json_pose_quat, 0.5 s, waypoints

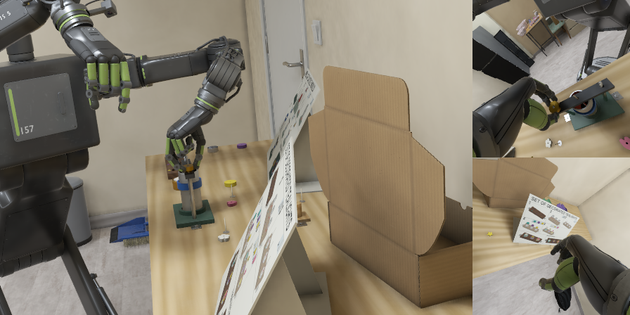R 584 -60 351, -1 -10 -99, 97 22 -3, 39, tips 15 10 125, 15 83 125, 6 44 74, -10 41 66, -22 39 59. L 411 200 144, 2 0 -100, 42 91 1, 18, tips 14 -29 123, 24 -64 126, 6 -61 125, -10 -42 56, -22 -41 51. Base. Camera 1622 -567 525, -77 58 -25, 62 78 -10
{"right": {"position": [0.584, -0.060, 0.351], "rotation": [0.030, 0.623, 0.781, -0.043], "gripper": 0.039, "thumb": [0.015, 0.010, 0.125], "index": [0.015, 0.083, 0.125], "middle": [0.006, 0.044, 0.074], "ring": [-0.010, 0.041, 0.066], "little": [-0.022, 0.039, 0.059]}, "left": {"position": [0.411, 0.200, 0.144], "rotation": [0.008, 0.215, 0.977, 0.001], "gripper": 0.018, "thumb": [0.014, -0.029, 0.123], "index": [0.024, -0.064, 0.126], "middle": [0.006, -0.061, 0.125], "ring": [-0.010, -0.042, 0.056], "little": [-0.022, -0.041, 0.051]}, "base": [0.000, 0.000, 0.000]}

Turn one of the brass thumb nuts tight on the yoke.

{"right": {"position": [0.583, -0.060, 0.351], "index": [0.015, 0.084, 0.125], "little": [-0.021, 0.039, 0.059]}, "left": {"position": [0.408, 0.201, 0.144], "rotation": [0.003, 0.564, 0.825, 0.001], "gripper": 0.022, "thumb": [0.014, -0.026, 0.124], "index": [0.024, -0.067, 0.126], "middle": [0.005, -0.064, 0.125], "little": [-0.021, -0.041, 0.051]}}
